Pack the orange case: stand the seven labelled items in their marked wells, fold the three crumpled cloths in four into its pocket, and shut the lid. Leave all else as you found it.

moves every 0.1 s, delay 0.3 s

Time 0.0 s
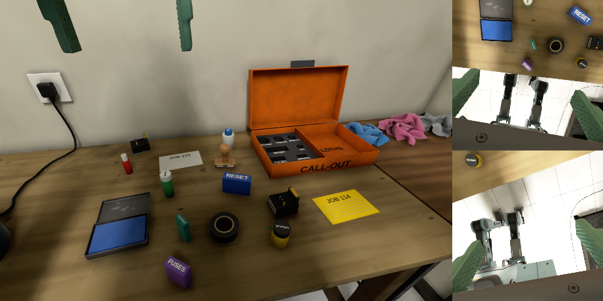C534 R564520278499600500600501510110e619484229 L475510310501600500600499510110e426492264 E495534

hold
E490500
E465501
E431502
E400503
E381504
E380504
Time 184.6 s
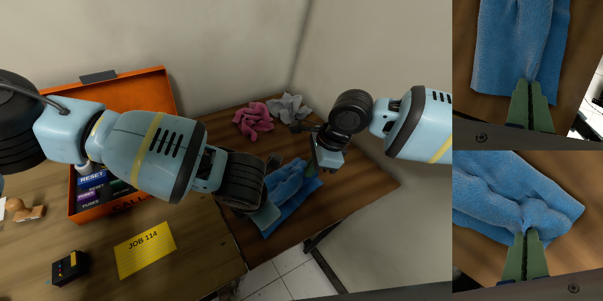C549 R558619330491600501514500599002e624553282 L522619302528594520559500419002e435540293 E494549

R501503499
L500501499
hold
R500500500
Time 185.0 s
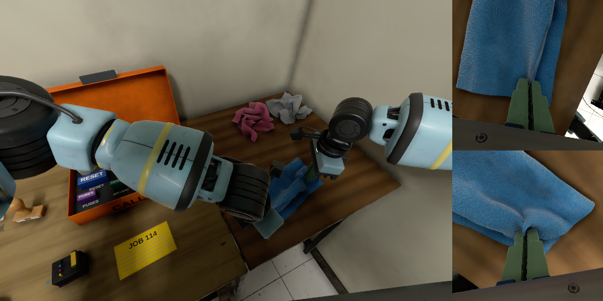C549 R559622328491600501513500599002e625553281 L524622300527594521560500420002e437543294 E494549

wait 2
R501501500 L500501500
R501503500 L500503500
R502505500 L500505500
R502506500 L500505500e502500500
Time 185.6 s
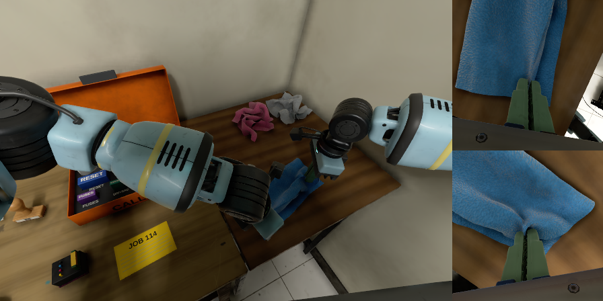C549 R559622328491600501513500599002e625553281 L524622299527594521560500420002e437543294 E494549

R502505500 L500504500
R501503501 L500503500
hold
hold
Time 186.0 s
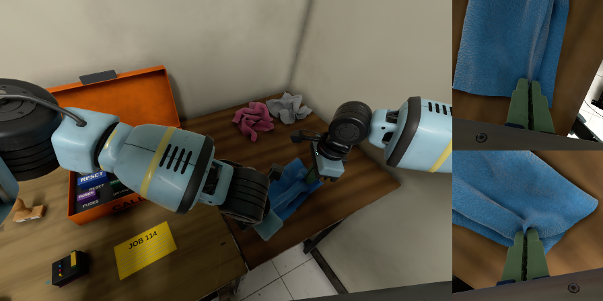C549 R560624328491600501513500599002e625554281 L524624300527594521560500420002e438544294 E494549

R500500500
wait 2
L500501500
L500503500
L500504500
L500503500
L500503500
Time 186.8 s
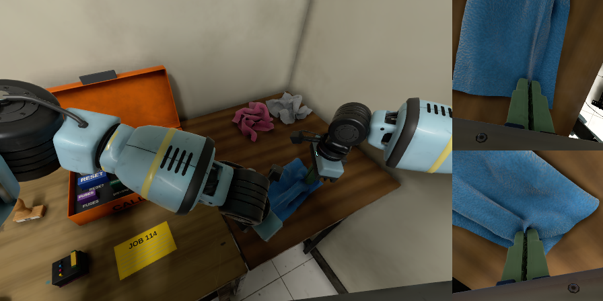C549 R560625328491600501513500599002e625554281 L524625300527594521560500420002e438544294 E494549

L500504500
L500500500
hold
hold
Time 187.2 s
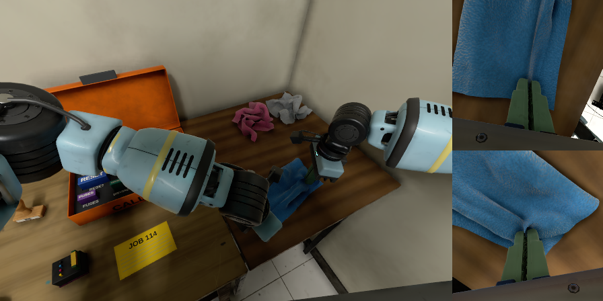C549 R560625328491600501513500599002e625554281 L524626300528594521560500420002e438545294 E494549

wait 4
R500501500
R500503500
R500504500
R500504500
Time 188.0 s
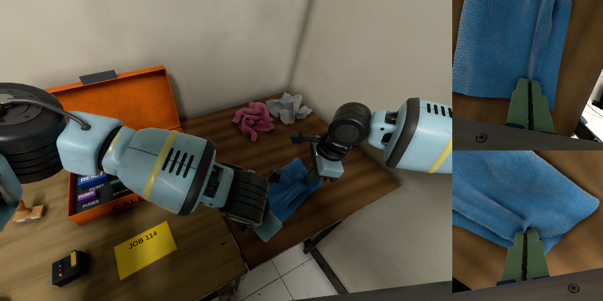C549 R560625328491600501513500599002e625554281 L524626300527594521560500420002e438545294 E494549

R500503500
R501503500
R500500500 L500500500
hold
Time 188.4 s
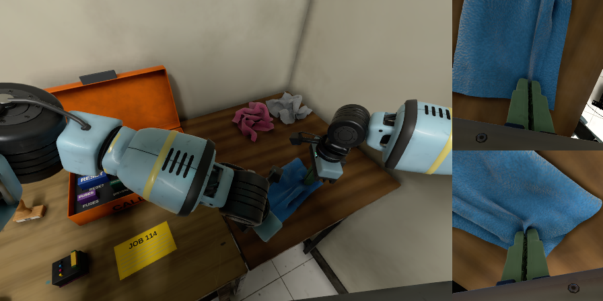C549 R560626328491600501513500599002e624555281 L524626300527594521560500420002e438545294 E494549

hold
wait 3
R501500500500500500510 L500500500500500500510
R502500500 L501500498
R502500500500500500505 L502500497500500500510
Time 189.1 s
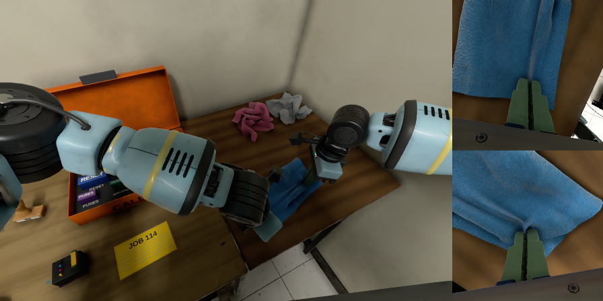C549 R560626328491600501513500599002e624555281 L524626300527594521560500420002e438545294 E494549

hold
R501501500500500500506 L502500499500500500506
L502500498
R502500500500500500506 L502501498500500500506
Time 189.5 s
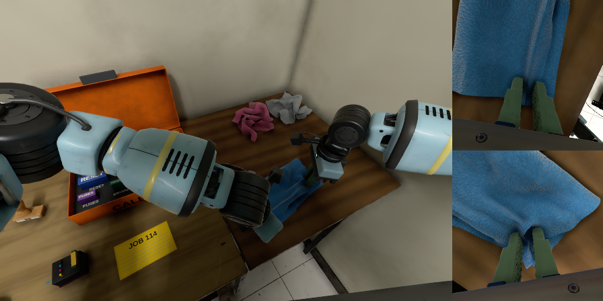C549 R560626328491600501513500599014e625555280 L524626299527594521560500420014e438545294 E494549

L502501498
R502501500500500500506 L502500498500500500506
L502500497
R502501500
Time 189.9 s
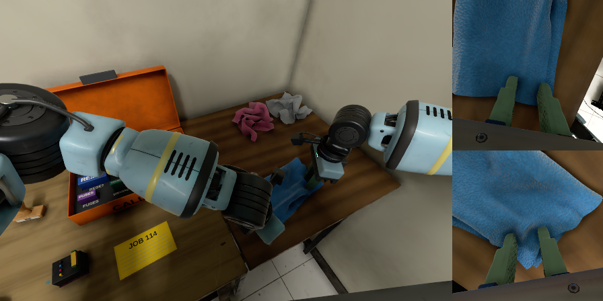C549 R561626328491600501513500599026e625555280 L525626298527594521560500420026e439546294 E494549

hold
hold
R500500500 L500499500
R500494500 L500493500
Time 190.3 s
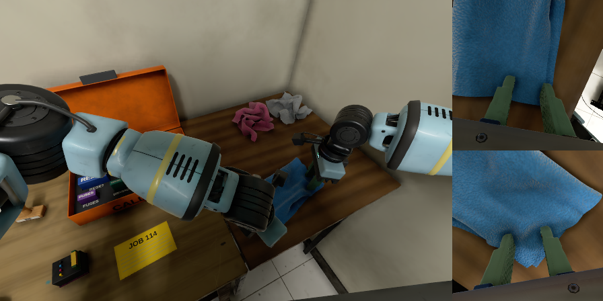C549 R561626328491600501513500599032e625555280 L525626297527594521560500420032e440546294 E494549

R500487500 L500484500
R499480501500502500500 L497474500500502501500
R499477501500505500500 L492468500500503501500
R499481502500507499500 L482471501499505501500e481476497
